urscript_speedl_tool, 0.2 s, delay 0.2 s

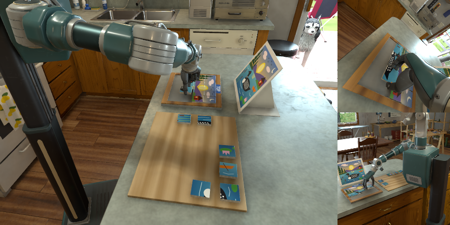R 65 491 862, -1 100 -1, 16 1 99, 46, tips 15 14 125, 24 75 125, 6 75 125, -10 42 57, -22 41 52. Base. Camera 1472, -1 58 81, 100 2 0

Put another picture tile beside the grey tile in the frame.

speedl(in_tool([0.001, -0.002, 0.012, 0.00, 0.00, 0.00]), a=5)
rq_move(173)
set_thumb([0.000, 0.000, 0.000])
set_index([0.000, 0.000, 0.000])
set_middle([0.000, 0.000, 0.000])
set_ring([0.000, 0.000, 0.000])
set_little([0.000, 0.000, 0.000])
set_base([0.000, 0.000, 0.00])
